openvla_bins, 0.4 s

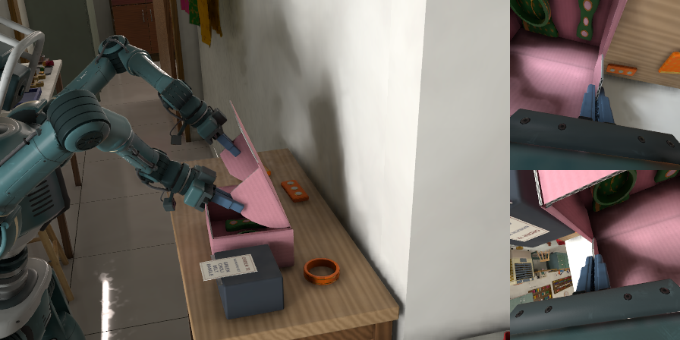R -39 79 1336, 87 43 25, -3 -45 89, 3. L -51 -50 1532, 66 64 39, -15 -40 90, 3. Base. Camera 801, -5 -91 -42

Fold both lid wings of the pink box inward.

120 151 135 129 144 77 0 110 150 136 137 155 84 0 128 128 128
